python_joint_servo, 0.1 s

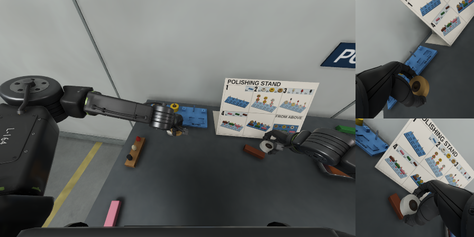R joints 105 104 -116 139 48 -63 58, 373 -376 119, 0 0 -100, 98 -22 0, 45, tips 13 9 105, 20 67 105, 6 67 105, -9 36 47, -19 35 42. L joints 97 28 -108 121 49 -66 85, 459 2 119, 0 0 -100, -94 35 0, 45, tips 13 -11 105, 20 -68 105, 5 -68 105, -8 -36 47, -18 -35 43. Torso joints 741. Base. Head 0 48. Camera 131 -2 560, 67 0 -74, 0 -100 0
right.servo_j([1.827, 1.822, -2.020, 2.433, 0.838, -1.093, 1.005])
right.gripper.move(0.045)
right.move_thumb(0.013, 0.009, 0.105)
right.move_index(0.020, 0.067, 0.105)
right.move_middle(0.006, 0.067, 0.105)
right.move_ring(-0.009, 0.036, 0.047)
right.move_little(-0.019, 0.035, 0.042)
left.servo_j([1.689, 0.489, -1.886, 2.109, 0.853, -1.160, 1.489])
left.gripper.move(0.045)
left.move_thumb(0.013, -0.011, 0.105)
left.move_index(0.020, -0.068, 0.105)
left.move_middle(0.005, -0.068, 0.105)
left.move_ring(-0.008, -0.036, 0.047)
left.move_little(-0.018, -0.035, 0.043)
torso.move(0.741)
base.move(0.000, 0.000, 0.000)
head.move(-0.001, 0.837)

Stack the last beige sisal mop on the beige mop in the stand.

right.servo_j([1.817, 1.603, -2.029, 2.460, 0.799, -1.148, 1.191])
right.gripper.move(0.030)
right.move_thumb(0.013, 0.020, 0.104)
right.move_index(0.019, 0.062, 0.105)
right.move_middle(0.006, 0.061, 0.104)
right.move_little(-0.018, 0.035, 0.043)
left.servo_j([1.702, 0.595, -1.890, 2.073, 0.885, -1.116, 1.411])
left.gripper.move(0.030)
left.move_thumb(0.014, -0.023, 0.104)
left.move_index(0.019, -0.061, 0.104)
left.move_middle(0.005, -0.063, 0.104)
left.move_little(-0.017, -0.034, 0.044)
